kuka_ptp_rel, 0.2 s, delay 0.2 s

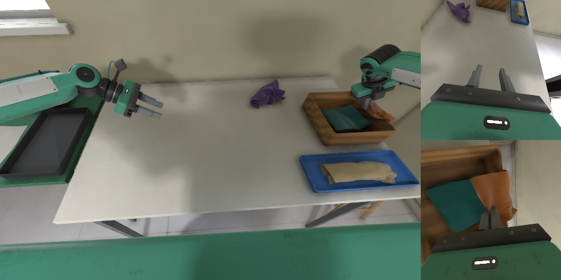R joints 104 63 -121 77 -107 80 17, 622 -645 103, 0 -46 -89, 1 -89 46, 3. L joints 89 57 -98 104 135 -46 -66, 572 149 162, 1 -82 -58, -100 -1 -1, 40. Torso joints 570. Head -3 53. Camera 129 -4 573, 60 -3 -80, -5 -100 0

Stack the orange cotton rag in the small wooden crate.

R: PTP_REL {A1 -1.27, A2 -0.28, A3 0.79, A4 1.21, A5 1.51, A6 -0.67, A7 1.50}
R: GRIP(1.6)
